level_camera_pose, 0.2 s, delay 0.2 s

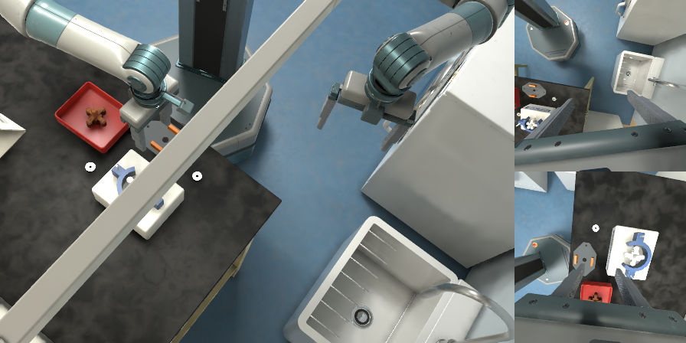R -95 1112 547, 0 100 -1, -60 -1 -80, 73. L 324 947 492, 0 100 0, 95 0 -31, 128. Camera 1282, 12 92 38, 99 -13 0
R476778387500600499440499420073 L581737373500600500595500469128

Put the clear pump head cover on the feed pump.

R481795402500600500440500420100
